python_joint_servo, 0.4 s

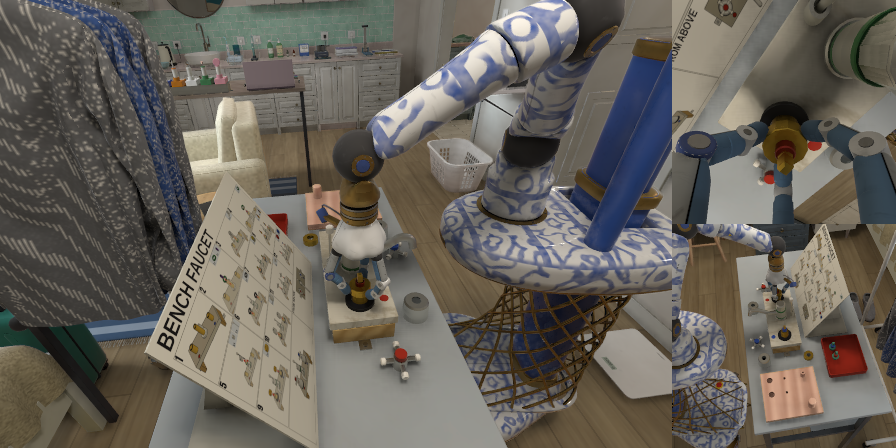R joints -72 40 -49 99 36 57 172, 441 282 101, 0 0 -100, -96 -29 0, 35, tips 0 -24 146, 23 13 146, -23 12 146. Torso joints 520. Base. Camera 446 729 536, 6 -83 -56, -100 -4 -4
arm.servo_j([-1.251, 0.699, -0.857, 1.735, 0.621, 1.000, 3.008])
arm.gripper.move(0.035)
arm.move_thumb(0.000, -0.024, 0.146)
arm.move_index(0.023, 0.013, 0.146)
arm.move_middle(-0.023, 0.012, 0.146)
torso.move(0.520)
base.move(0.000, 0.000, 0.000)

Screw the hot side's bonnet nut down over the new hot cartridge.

arm.servo_j([-1.273, 0.727, -0.896, 1.731, 0.658, 1.020, 2.937])
arm.gripper.move(0.039)
arm.move_thumb(0.000, -0.027, 0.146)
arm.move_index(0.025, 0.014, 0.146)
arm.move_middle(-0.025, 0.013, 0.146)
